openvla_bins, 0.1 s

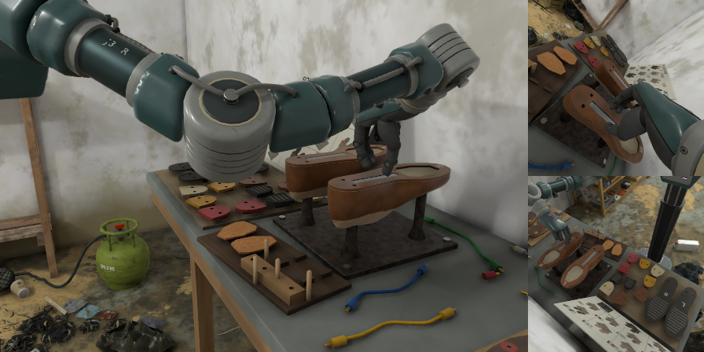R 196 -22 780, 12 86 49, -54 -36 76, 26, tips 17 24 125, 23 65 125, 6 65 125, -10 40 66, -22 40 59. Base. Camera 1226, 0 -95 -32

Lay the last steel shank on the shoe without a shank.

128 126 128 128 128 128 57 128 128 128 128 128 128 128 128 128 128 128 128 128 128 128 128 128 128
